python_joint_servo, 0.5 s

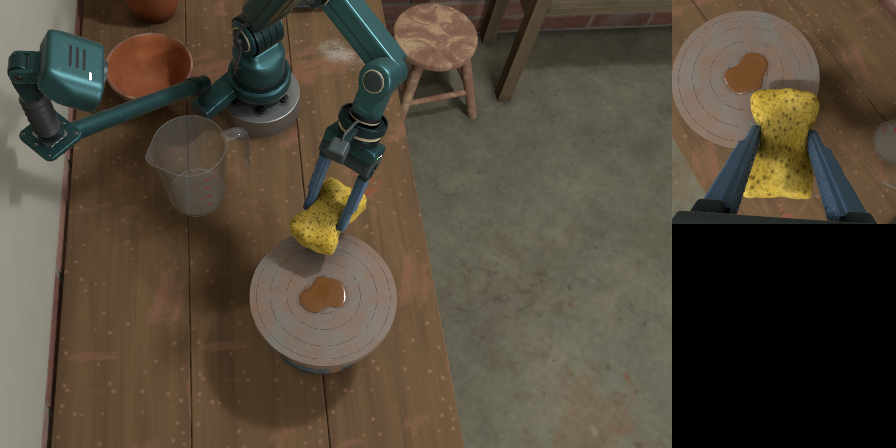R joints 8 21 89 -29 66 -92, 300 -183 175, 4 -45 -89, -100 -9 0, 49. Camera 614 -647 1141, -26 41 -87, 78 63 6
arm.servo_j([0.142, 0.367, 1.560, -0.507, 1.155, -1.607])
arm.gripper.move(0.049)

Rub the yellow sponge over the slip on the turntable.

arm.servo_j([0.450, 0.617, 1.137, -0.250, 0.963, -2.578])
arm.gripper.move(0.045)
